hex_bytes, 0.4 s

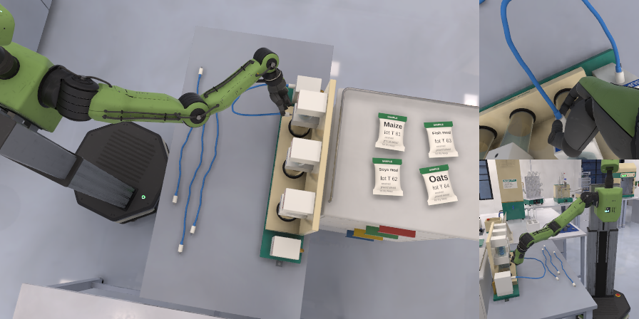R 151 1361 469, 40 29 -87, 11 93 35, 3, tips 20 34 106, 18 58 108, 6 46 63, -10 43 56. Base. Camera 1533, -1 97 22, 100 1 0

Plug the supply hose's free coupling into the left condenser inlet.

84D82A7B07338975C7FFF7EA7C48277EC8328268008007F280080D7F2800800800
